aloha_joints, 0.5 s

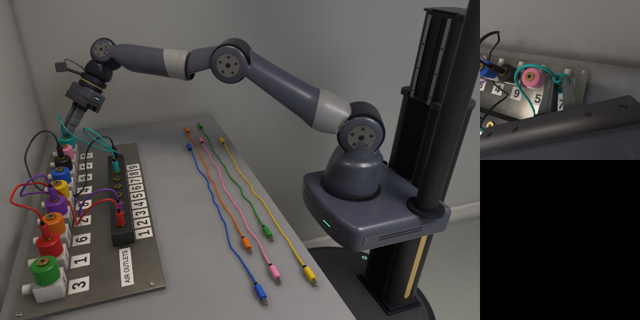R joints 29 69 15 33 72 -59, 775 -261 91, 58 28 -77, 44 -90 0, 11. Torso joints 353. Base. Camera 625 751 498, -27 -84 -48, -95 31 0
[0.505, 1.213, 0.271, 0.584, 1.265, -1.031, 0.10, 0.353, 0.000, 0.000, 0.000]

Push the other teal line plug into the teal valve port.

[0.509, 1.207, 0.264, 0.580, 1.279, -1.021, 0.19, 0.354, 0.000, 0.000, 0.000]
